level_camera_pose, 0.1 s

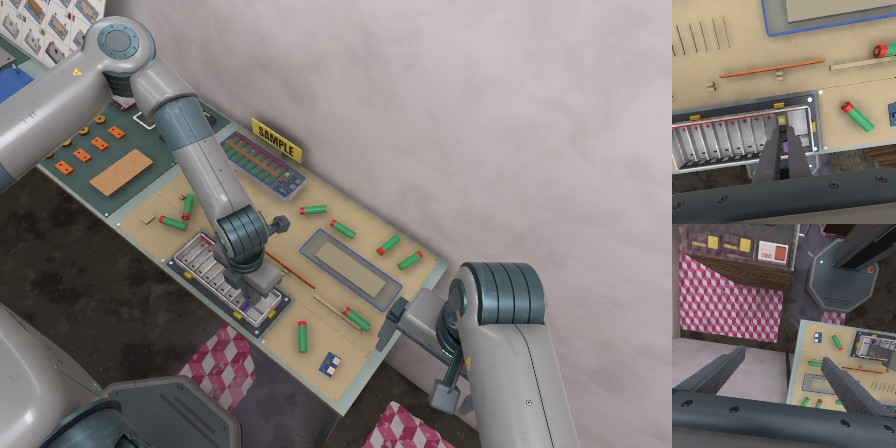R 185 646 169, 0 100 0, -80 0 60, 128. L -91 910 387, 0 100 0, 80 0 -60, 11. Base. Camera 949, 8 84 53, 100 -9 0
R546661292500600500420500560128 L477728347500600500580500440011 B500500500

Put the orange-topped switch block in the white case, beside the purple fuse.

L477729347500600500580500440006
